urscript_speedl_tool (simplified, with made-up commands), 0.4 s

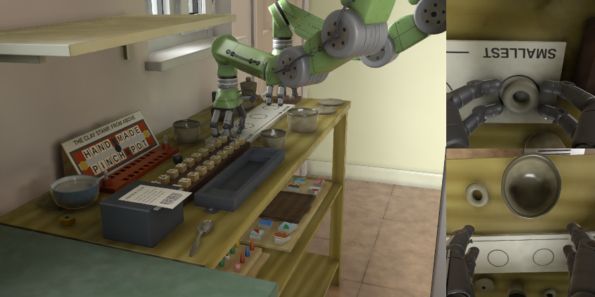R 174 353 1592, 0 100 0, -41 0 -91, 126, tips 18 -74 147, 18 74 147, -18 74 147, -18 -74 147. L 4 443 1468, 0 100 0, -41 0 -91, 48, tips 18 32 130, 18 -32 130, -18 -32 131, -18 32 131. Base. Camera 453, -1 31 95, 100 3 0

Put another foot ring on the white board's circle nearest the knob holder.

right: speedl(in_tool([0.000, 0.000, 0.000, 0.00, 0.00, 0.00]), a=5)
right: rq_move(0)
right: set_thumb([0.000, 0.000, 0.000])
right: set_index([0.000, 0.000, 0.000])
right: set_middle([0.000, 0.000, 0.000])
right: set_ring([0.000, 0.000, 0.000])
left: speedl(in_tool([0.000, -0.001, -0.023, 0.00, 0.00, 0.00]), a=5)
left: rq_move(158)
left: set_thumb([0.000, 0.000, 0.000])
left: set_index([0.000, 0.000, 0.000])
left: set_middle([0.000, 0.000, 0.000])
left: set_ring([0.000, 0.000, 0.000])
set_base([0.000, 0.000, 0.000])
